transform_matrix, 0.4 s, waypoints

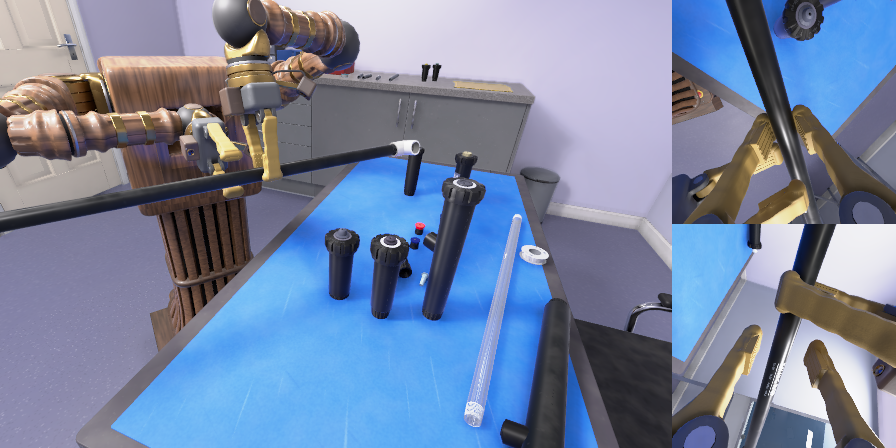R 519 -33 228, 99 0 -12, 12 2 99, 45. L 538 18 227, 28 1 -96, 96 4 28, 19. Camera 999 -163 418, -71 49 -50, 54 84 4
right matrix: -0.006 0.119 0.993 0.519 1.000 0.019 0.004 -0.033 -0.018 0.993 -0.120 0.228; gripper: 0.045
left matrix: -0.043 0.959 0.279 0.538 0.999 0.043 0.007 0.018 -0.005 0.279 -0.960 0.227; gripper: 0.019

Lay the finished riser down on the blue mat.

right matrix: -0.219 0.475 0.852 0.511 0.973 0.175 0.153 -0.144 -0.076 0.863 -0.500 0.278
left matrix: -0.074 0.934 0.349 0.530 0.990 0.112 -0.089 0.049 -0.122 0.339 -0.933 0.198; gripper: 0.000
